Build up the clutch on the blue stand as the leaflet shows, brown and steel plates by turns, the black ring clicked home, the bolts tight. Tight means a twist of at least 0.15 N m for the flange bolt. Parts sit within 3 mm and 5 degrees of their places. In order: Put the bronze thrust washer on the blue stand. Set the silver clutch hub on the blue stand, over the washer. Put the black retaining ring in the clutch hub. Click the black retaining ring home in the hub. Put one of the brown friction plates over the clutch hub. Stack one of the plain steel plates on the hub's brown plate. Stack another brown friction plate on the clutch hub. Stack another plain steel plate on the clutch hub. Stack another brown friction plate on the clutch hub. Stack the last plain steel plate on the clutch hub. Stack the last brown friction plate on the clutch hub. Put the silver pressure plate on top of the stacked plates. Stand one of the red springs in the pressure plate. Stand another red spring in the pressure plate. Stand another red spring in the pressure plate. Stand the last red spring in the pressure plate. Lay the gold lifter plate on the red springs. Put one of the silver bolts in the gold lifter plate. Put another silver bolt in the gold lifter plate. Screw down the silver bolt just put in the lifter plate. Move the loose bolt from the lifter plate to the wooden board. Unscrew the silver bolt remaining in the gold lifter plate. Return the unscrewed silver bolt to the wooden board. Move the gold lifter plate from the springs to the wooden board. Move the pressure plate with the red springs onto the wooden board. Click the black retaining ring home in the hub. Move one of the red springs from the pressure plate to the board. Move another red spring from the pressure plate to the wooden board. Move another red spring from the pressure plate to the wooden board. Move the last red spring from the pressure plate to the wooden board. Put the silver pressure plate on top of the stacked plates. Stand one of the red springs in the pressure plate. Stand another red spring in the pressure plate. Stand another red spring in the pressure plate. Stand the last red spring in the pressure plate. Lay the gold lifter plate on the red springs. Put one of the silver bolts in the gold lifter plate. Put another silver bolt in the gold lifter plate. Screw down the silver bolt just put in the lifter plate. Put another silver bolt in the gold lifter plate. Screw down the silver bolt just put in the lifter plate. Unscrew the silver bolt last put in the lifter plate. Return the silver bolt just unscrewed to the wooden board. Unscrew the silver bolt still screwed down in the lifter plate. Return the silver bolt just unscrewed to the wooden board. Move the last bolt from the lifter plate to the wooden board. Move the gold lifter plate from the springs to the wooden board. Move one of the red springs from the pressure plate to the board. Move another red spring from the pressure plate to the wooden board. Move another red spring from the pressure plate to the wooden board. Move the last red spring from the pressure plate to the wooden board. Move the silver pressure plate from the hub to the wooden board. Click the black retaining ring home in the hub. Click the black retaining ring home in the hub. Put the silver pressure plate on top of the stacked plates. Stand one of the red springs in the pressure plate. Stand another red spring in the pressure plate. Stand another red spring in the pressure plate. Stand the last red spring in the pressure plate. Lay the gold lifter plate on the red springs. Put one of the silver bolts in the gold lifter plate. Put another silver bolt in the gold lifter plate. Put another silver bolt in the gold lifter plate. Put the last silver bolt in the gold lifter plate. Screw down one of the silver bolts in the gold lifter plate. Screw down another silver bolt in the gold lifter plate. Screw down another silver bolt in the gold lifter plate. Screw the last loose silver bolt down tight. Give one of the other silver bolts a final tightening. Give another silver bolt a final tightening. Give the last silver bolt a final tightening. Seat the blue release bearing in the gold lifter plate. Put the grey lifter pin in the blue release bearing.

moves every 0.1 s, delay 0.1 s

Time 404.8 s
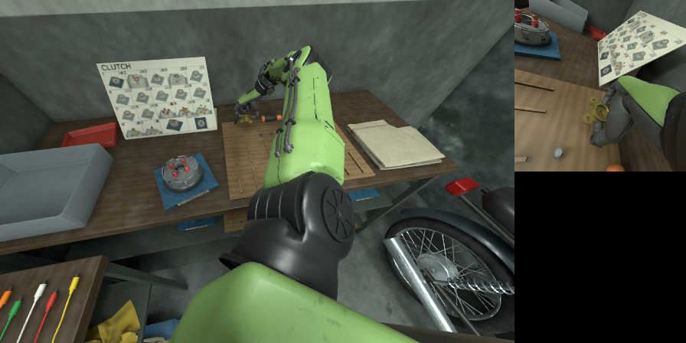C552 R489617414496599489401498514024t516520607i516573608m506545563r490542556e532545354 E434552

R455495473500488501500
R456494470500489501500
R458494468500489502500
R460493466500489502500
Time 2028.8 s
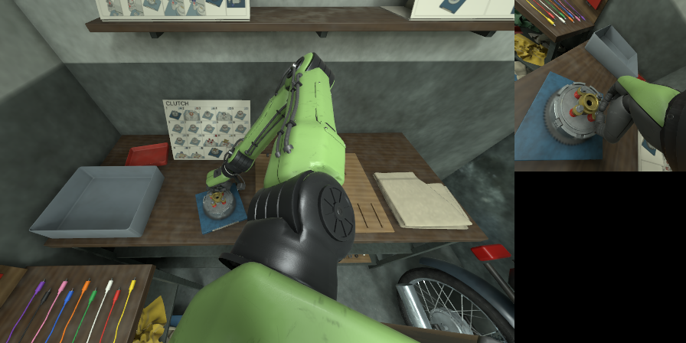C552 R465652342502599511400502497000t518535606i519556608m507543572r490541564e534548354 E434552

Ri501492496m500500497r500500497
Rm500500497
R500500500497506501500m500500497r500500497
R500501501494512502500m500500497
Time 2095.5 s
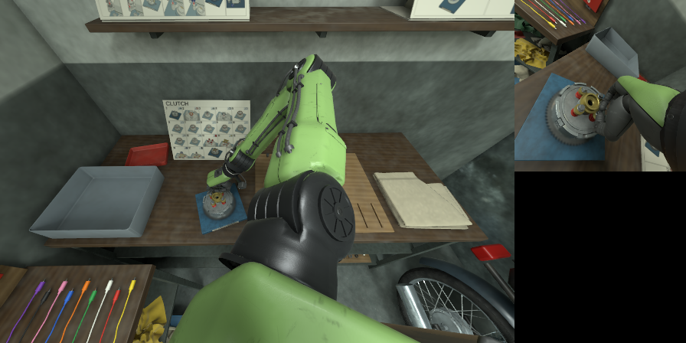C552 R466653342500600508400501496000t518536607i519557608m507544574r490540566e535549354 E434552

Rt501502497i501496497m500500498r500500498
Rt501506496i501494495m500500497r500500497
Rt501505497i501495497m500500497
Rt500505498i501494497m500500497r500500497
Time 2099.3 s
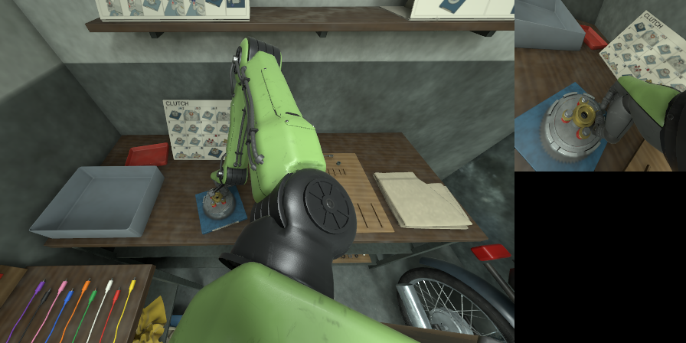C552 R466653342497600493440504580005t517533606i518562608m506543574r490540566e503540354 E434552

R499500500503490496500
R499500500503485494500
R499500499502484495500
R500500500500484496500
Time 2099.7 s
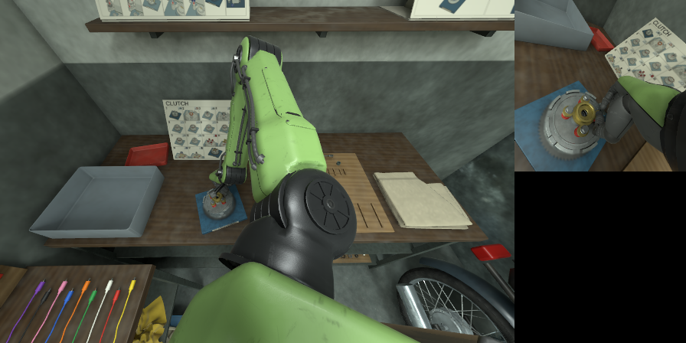C552 R466653342503600496431505572005t517533606i518562608m506544574r490540566e504540354 E434552

R500500500497484498500
R500500500496484500500
R500500500496484502500
R500500500497484503500
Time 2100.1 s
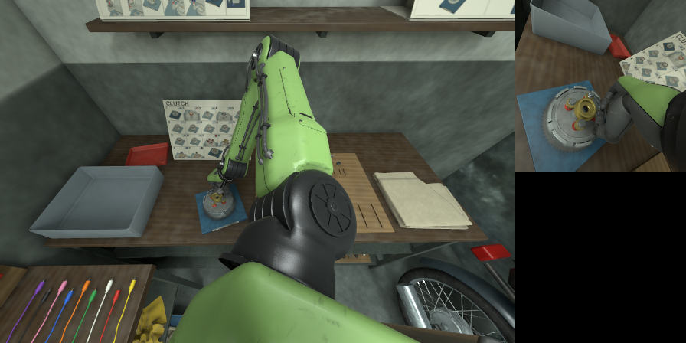C552 R466653342508600495416510553005t517533606i518562608m506544574r490540566e515541355 E434552

R499500500498484505500
R499500500500484506500
R500500500502484507500
R500500499504484505500
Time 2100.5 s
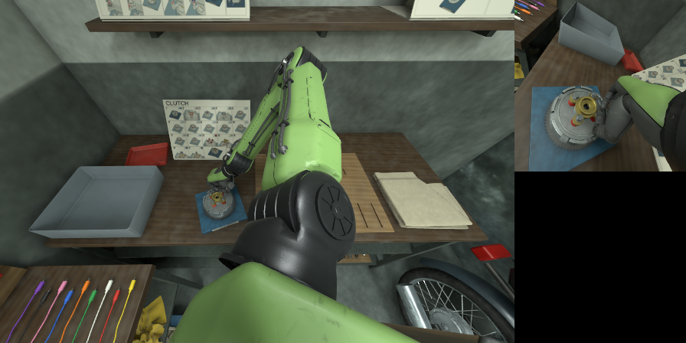C552 R466653342503600493405505531005t517533606i518562608m506544574r490540566e531546355 E434552

R500500499506485502500
R499499498506485499500
R499500498506484498500
R499500499505488499500
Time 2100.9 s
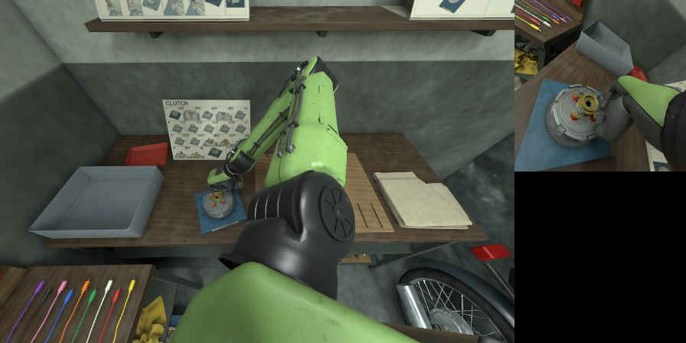C552 R465653342500600501400500508005t517533606i518562608m506544574r490540566e536549354 E434552

hold
R500500500501499500500
Rt500504500i500496500
Ri501495500
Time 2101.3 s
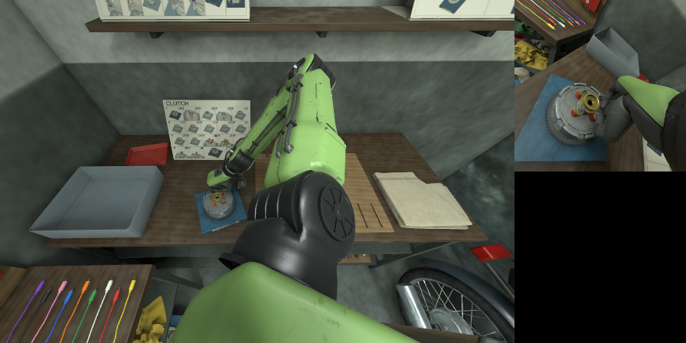C552 R465653342501600506400501497005t517533606i518562608m506544574r490540566e535548354 E434552

Rt500504500i501495500
Rt500498500i501495500
Ri500495500
Rt500500499i500498498
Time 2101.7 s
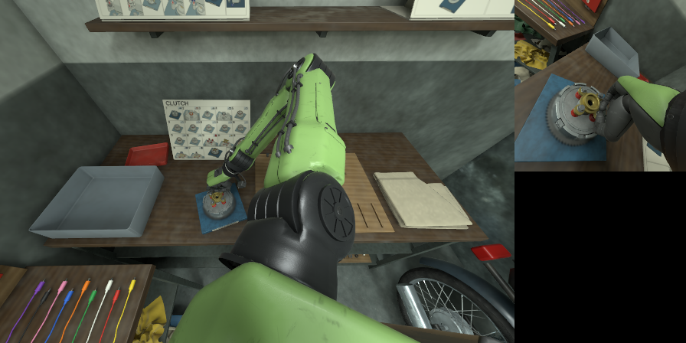C552 R465653342501600506400501497000t517535606i519557609m506544574r490540566e534548354 E434552

Rt501504498i501496497m500500498r500501498
Ri501496496m500500497r500500497
Rt501506498i501494497m500500497
Ri501493497m500500497r500500497
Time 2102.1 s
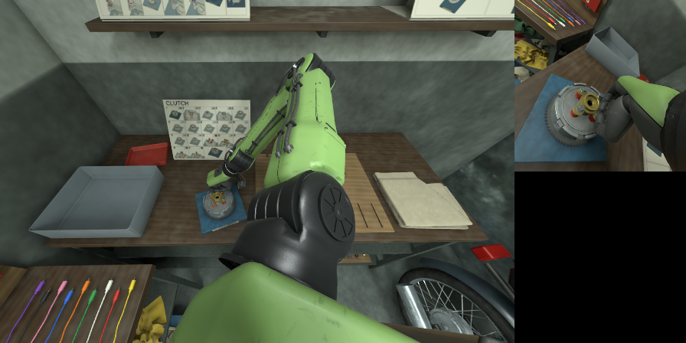C552 R465653342501600506400501497000t518535606i519556608m506544573r490541564e535548354 E434552

R500500500499501500500t500507497i501492496m500500497r500500497
R501500500497506501500m500500497
R501500500495512501500i502492495m500500497r500500497
R501500501494515501500m500500497
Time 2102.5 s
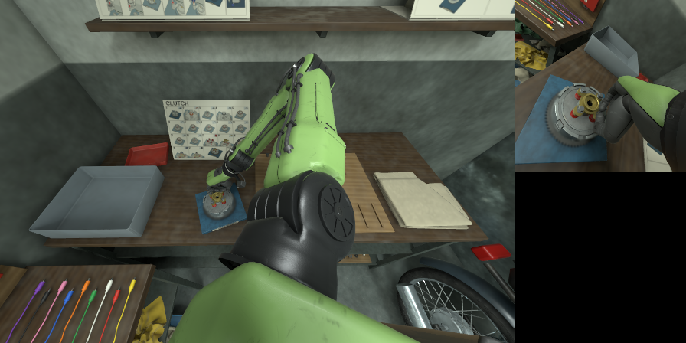C552 R465653342501600504400501501000t518535606i519556608m506544569r490540561e535549354 E434552

R501500501493516501500
R501500500494516498500t501508496m500500497r500501498
R501500500496515495500
R500500500498515494500
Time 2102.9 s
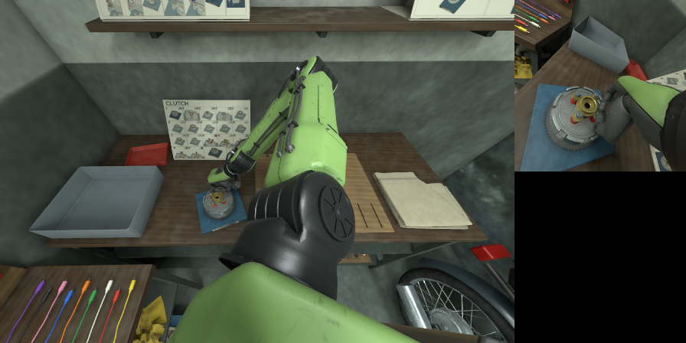C552 R466653342501600495403502524000t518535606i520556608m506544566r490541559e535549354 E434552

R500500500500516494500m500501498r500501498
R501500499502516495500
R501500499503516497500
R501500499504515499500
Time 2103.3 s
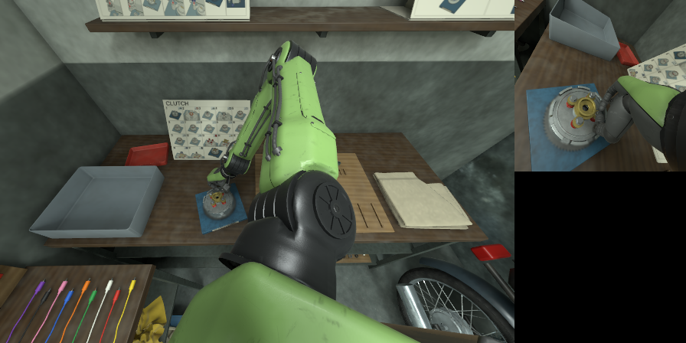C552 R466653342507600493411509546000t518535606i520556608m506545563r490542556e521542355 E434552

R501500499504515500500
R501500499503516501500
R501500499501516503500
R501500499498515504500
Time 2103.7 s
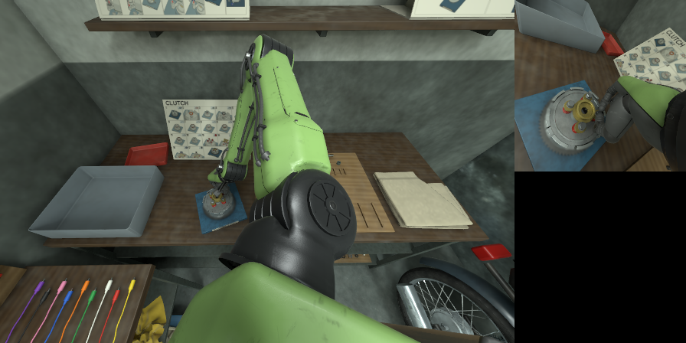C552 R466653342506600497425506566000t518535606i520556608m506545563r490542556e508540355 E434552

R501500500495515505500
R501500500494515506500
R501500500494514506500t500506497i500494497r500501500
R501500499496509503500t500502499i500498499
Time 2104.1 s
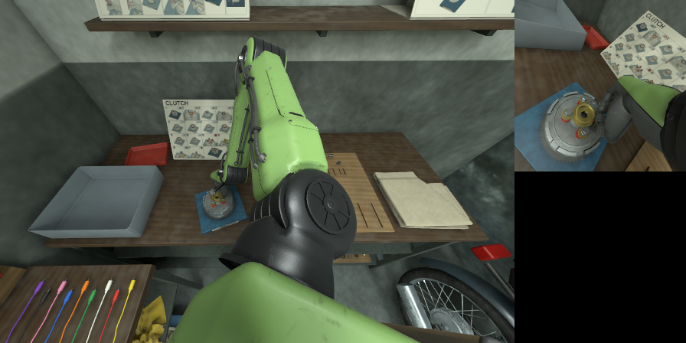C552 R466653342496600491441505581000t518535606i520556608m506545563r490542556e506540355 E434552

Rt500499500i500501500r500499500
Rt500497500i500502500r500499500
R500500500t500496500i500504500
Rt500498500
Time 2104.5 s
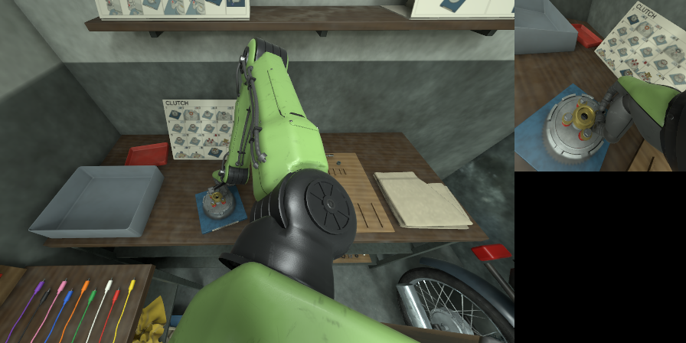C552 R466653342492599488448506585001t518535606i519557608m506545563r490542556e507541355 E434552

Ri500504500m500500501r500500501
Rm500499505r500499505
Ri499501500m500499506r500499506
Rm500500506r500500506
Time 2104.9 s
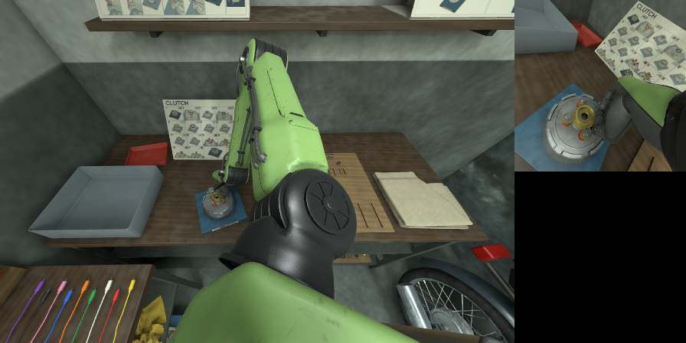C552 R466653342492599488447506585005t518533606i519561608m506545564r490542557e507541355 E434552

Rm500500506r500499505
Rm500500505r500499504
Rm500500502
Rm500500502
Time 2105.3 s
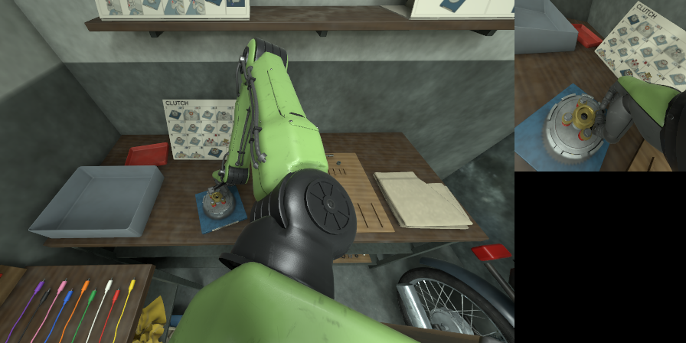C552 R466653342492599488447506585005t518533606i518561608m506544572r490540565e507541355 E434552

R499499500502496498500r500500501
R499499499504492496500
R499499499505491495500
R499499499505491495500
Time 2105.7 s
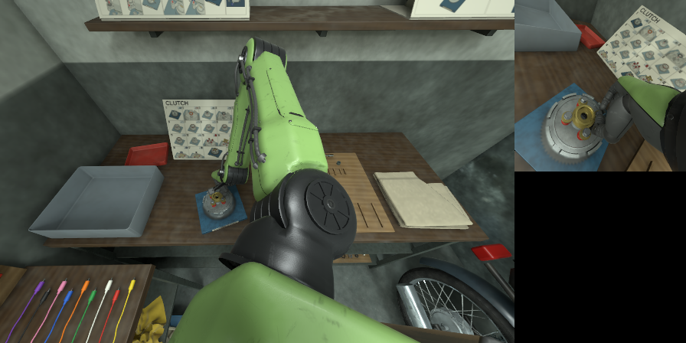C552 R466653342495599491443505582005t518533606i518561608m506544574r490540566e506540355 E434552

R499499499504488494500
R499500500503485494500
R499499501501483495500
R500499500498484497500
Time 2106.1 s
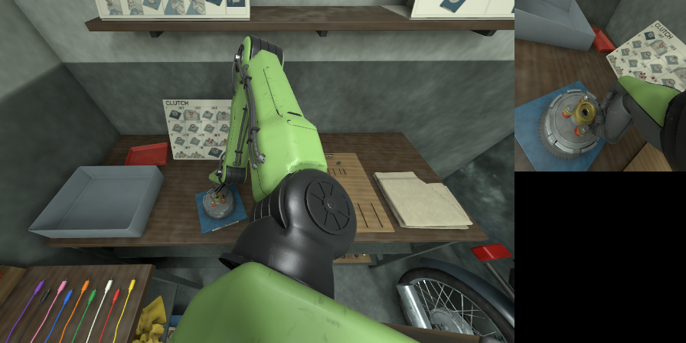C552 R466653342504600497429505570005t518533606i518561608m506544574r490540566e505539354 E434552

R500499500498490499500
R500499500499496499500
hold
hold
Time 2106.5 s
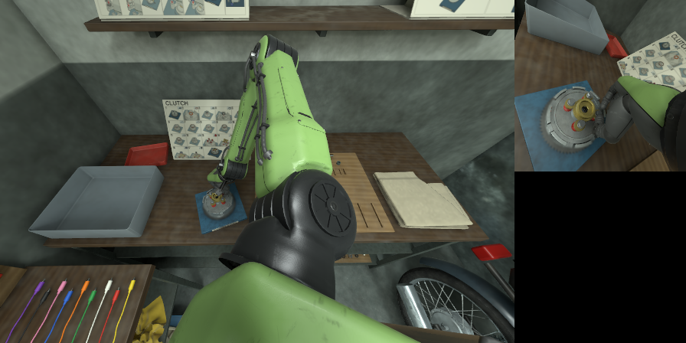C552 R466653342507600496419508558005t518533606i518561608m506544574r490540566e511540355 E434552

hold
R501500500
hold
hold
